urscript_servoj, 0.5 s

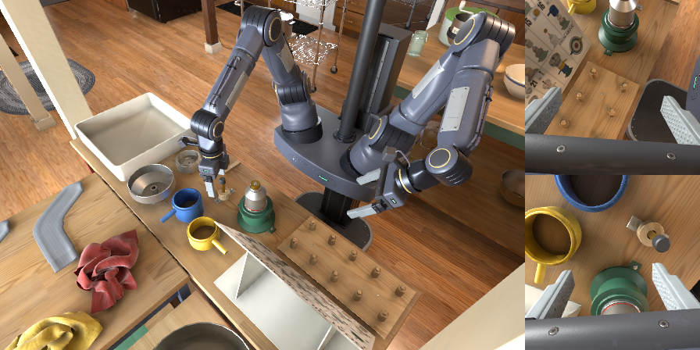R joints -32 41 -27 88 -3 59 70, 509 -121 937, 0 0 -100, -84 -54 0, 86. L joints 26 -6 -3 117 26 68 -110, 342 261 1047, 25 -62 -74, -93 -38 0, 110. Torso joints 495. Base. Camera 883 454 1670, -49 -49 -72, -70 71 0
servoj([-0.5556, 0.7172, -0.4637, 1.5279, -0.0509, 1.0211, 1.2184]) # right
rq_move(56) # right
servoj([0.4529, -0.0996, -0.0587, 2.0339, 0.4544, 1.1803, -1.9153]) # left
rq_move(1) # left
set_torso([0.495])
set_base([0.000, 0.000, 0.0000])

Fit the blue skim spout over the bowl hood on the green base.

servoj([-0.2653, 0.8506, -0.3588, 1.3057, -0.0943, 1.0290, 0.7289]) # right
rq_move(1) # right
servoj([0.4532, -0.1005, -0.0590, 2.0346, 0.4540, 1.1810, -1.9157]) # left
set_base([0.000, 0.000, -0.0001])
